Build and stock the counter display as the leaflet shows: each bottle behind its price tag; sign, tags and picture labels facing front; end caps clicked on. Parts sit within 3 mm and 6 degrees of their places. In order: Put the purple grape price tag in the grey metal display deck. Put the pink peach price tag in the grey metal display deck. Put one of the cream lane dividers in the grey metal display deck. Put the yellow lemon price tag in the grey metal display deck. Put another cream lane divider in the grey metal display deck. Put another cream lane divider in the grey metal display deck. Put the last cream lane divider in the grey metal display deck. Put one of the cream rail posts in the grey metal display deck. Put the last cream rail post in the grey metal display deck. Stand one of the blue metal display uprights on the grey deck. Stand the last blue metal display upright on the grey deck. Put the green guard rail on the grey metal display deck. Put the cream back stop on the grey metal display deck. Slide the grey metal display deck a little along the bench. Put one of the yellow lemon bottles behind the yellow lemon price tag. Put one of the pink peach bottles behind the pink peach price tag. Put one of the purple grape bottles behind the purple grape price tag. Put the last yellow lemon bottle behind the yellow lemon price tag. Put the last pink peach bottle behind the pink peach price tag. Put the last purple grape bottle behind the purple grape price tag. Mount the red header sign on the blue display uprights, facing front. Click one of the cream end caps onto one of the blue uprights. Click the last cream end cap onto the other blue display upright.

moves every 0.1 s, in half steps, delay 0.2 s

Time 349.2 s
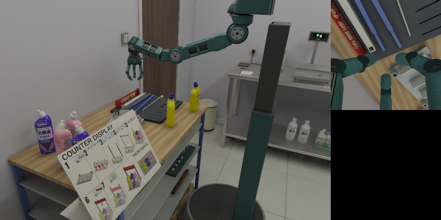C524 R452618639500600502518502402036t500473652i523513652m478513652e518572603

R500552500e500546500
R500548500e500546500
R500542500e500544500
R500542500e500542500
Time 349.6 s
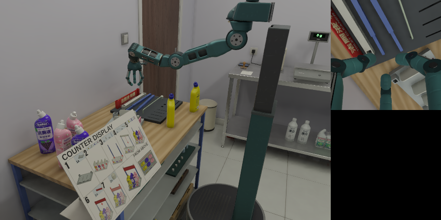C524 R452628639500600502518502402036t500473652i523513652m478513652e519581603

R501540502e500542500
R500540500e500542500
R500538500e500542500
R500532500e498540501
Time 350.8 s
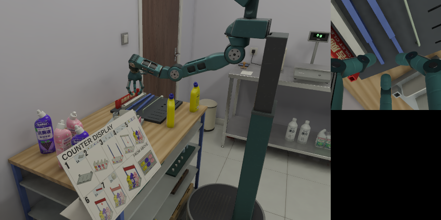C524 R452643639500600502518502402036t500473652i523513652m478513652e518598603

R531556547510498494500
R535560549511498496500
R535558549510498497500
R527550535508498498500
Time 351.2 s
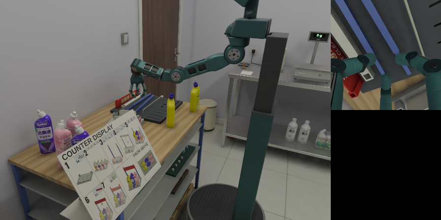C524 R457651646503600507519507402036t500473652i523513652m478513652e521602605

R516540521
R507524508
hold
hold
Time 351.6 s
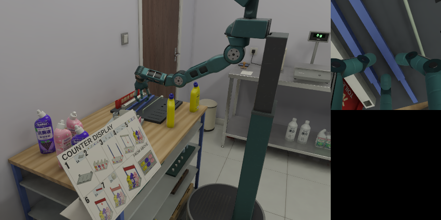C524 R463662654505599513520511403036t500473652i523513652m478513652e526608607

hold
R498516501
R497532502
R497538502502500499500
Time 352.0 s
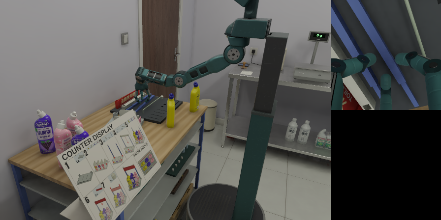C524 R463663654505599513520512403036t500473652i523513652m478513652e526609607

R497530502
R498518501501500502500
R498506501
hold
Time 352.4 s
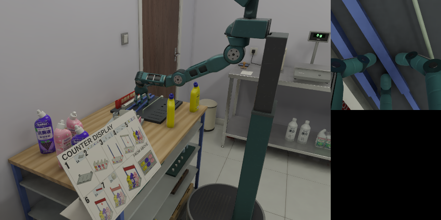C524 R462670655505599514520512403036t500473652i523513652m478513652e525606607

Rt500502500i498499500m502499500
Rt500504500i496498500m504498500
hold
Rt500504500i496498500m504498500
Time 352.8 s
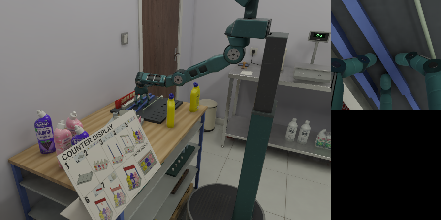C524 R462670655504599514520512403034t500474652i522513652m478512652e525607608

Rt500504500i496498500m504498500
Rt500504500i496498500m504498500
Rt500504500i498499500m504498500
Rt500499501i500500499m505497500
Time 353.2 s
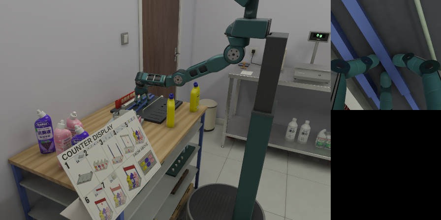C524 R462670655504599514520512403024t500480652i518510653m483510653e525607608

Rt500499500i500500499
Rt500511495i484491492m514492492
Rt500523488i470483481m526485480
Rt500530482i462478470m534480469
Rt500523484m531482472
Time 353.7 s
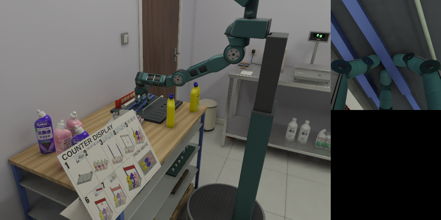C524 R462670655505599514520512403020t500482652i518511652m487508653e525607608

R500498500t500517488i460477469m527484476
hold
hold
hold
hold
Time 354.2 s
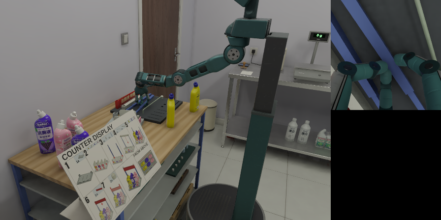C524 R462670655504599514520512403007t500494646i520511653m493504648e525607608

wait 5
R500498500
R500494500
R500476500
R495458496500502500500
R479442480499510505500
R462436457495518512500
R446434439496524521500
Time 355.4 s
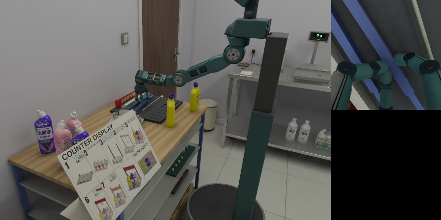C524 R462666655504599514519512403007t500494646i520511653m493504648e525607607

R440438428496528525500
R439444422496528530500
R438446420496524530500
R440448419496522533500
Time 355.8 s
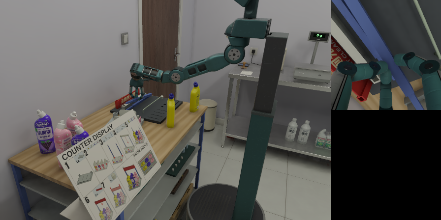C524 R451653644493599511502511401007t500494646i520511653m493504648e520601602

R443450422497520534500
R447452420497518534500
R449452419495516535500
R450452418494516538500
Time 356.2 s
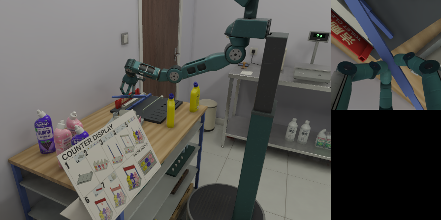C524 R438643627472595512484507402007t500494646i520511653m493504648e516598594

R453452419494514538500
R454452416493512536500
R458450416491512537500
R463452415490512538500
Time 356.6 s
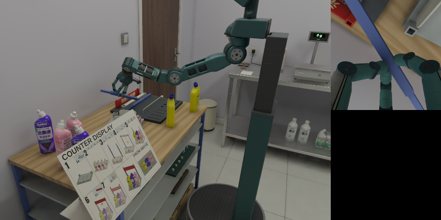C524 R428634613452587513473499404007t500494646i520511653m493504648e516598585

R465452414489510537500
R469456414488510535500
R473456414486510536500
R479462415483510535500
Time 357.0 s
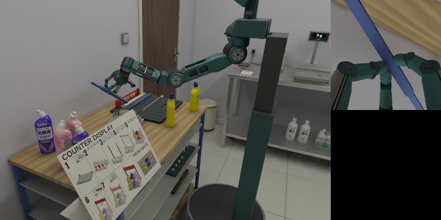C524 R418622593430570513466484407007t500494646i520511653m493504648e516598575

R484468417481510534500
R492474417477510532500
R497478419474512531500
R502482420472512528500
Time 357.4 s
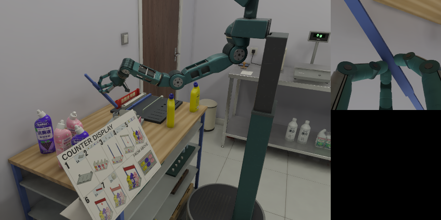C524 R413614576415552512466465413007t500494646i520511653m493504648e517598566

R505486421473512525500
R509488423471512526500
R512490424470512524500
R513494426470512524500
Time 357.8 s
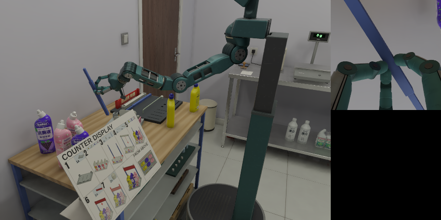C524 R412610561408537512468445423007t500494646i520511653m493504648e520599558

R514496428469512522500
R513502435471510521500
R513506446476508518500
R509520467485506511500
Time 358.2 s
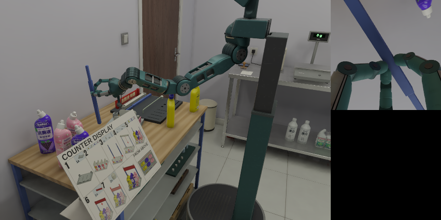C524 R414608545404523514473426439007t500494646i520511653m493504648e524600551

R503530485491502505500
R501522497497500502500
hold
R500498500
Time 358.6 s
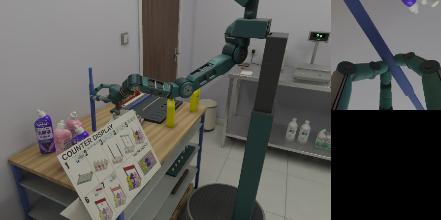C524 R416611535402514516479415452007t500494646i520511653m493504648e526602547

hold
hold
hold
hold
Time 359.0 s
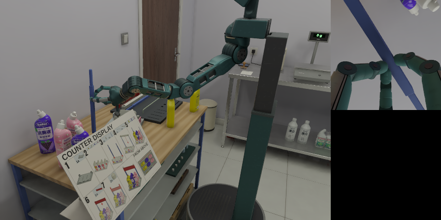C524 R416613535402514516480414452007t500494646i520511653m493504648e526602547

R501498502
R501496502
hold
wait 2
R499500503498498497500
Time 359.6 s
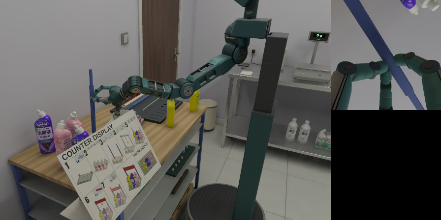C524 R416612535402514516480414452007t500494646i520511653m493504648e526602548

R498500504494496494500
R499500505492494491500
R499500503493494492500
R499498503497496495500
hold
